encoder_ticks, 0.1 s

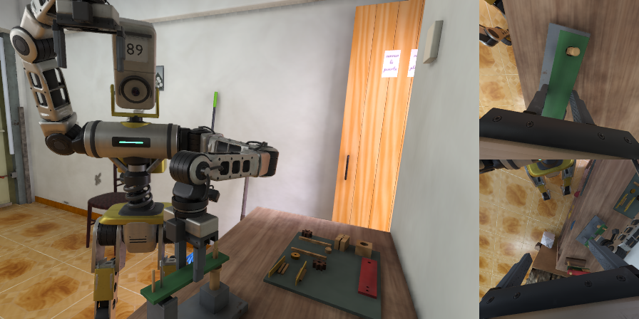R joints 156 3 -114 55 154 -115 53, 341 -25 1410, 0 0 -100, 0 100 0, 110. L joints 85 39 -82 85 85 -95 -2, 507 202 1003, 0 0 -100, 75 67 0, 42. Torso joints 458. Base. Camera 989 213 1311, -97 16 -17, 16 99 5
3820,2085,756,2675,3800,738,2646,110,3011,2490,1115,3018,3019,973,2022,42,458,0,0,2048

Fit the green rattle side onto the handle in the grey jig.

3821,2085,756,2675,3800,738,2646,110,3003,2490,1114,3017,3013,980,2022,32,458,0,0,2048
